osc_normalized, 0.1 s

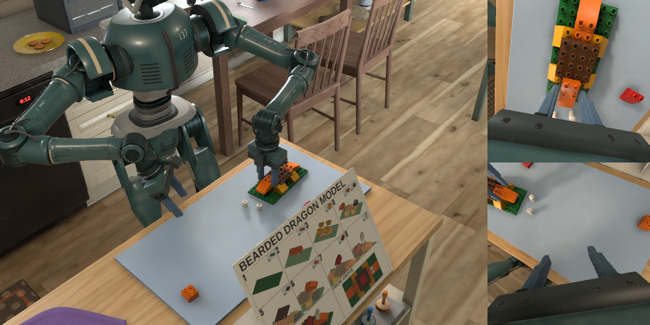R 443 -182 122, 28 35 -89, 78 -63 0, 71. L 459 108 60, -1 0 -100, 96 27 -1, 38. Base. Camera 1428 -638 1088, -65 44 -62, 59 81 -4

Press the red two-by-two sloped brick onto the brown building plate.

[0.000, 0.000, 0.000, 0.000, 0.000, 0.000, -0.28, 0.090, 0.028, 0.050, 0.000, 0.001, -0.042, 0.30, 0.000, 0.000, 0.000]
